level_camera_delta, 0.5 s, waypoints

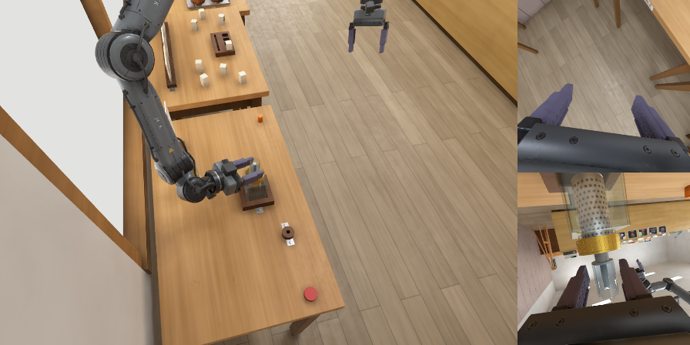R -4 776 531, 81 26 52, -54 0 84, 48. L 383 647 951, 7 89 -45, -86 28 43, 94. Base. Camera 944, 1 83 55, 100 -1 0

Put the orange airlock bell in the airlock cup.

R497436509486465515495 L500500500
